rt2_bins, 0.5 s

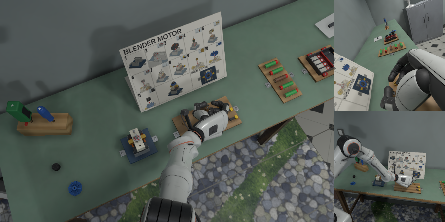R 755 -345 884, 82 -7 -57, -8 -100 0, 4, tips 25 48 154, 25 85 157, 9 62 105, -14 57 93, -31 55 85. Base. Camera 302 -98 1928, 39 -7 -92, -17 -99 0

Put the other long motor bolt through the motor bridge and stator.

0 128 128 107 128 128 128 247 128 128 128 128 128 128 128 128 128 128 128 128 128 128 128 128 128 128
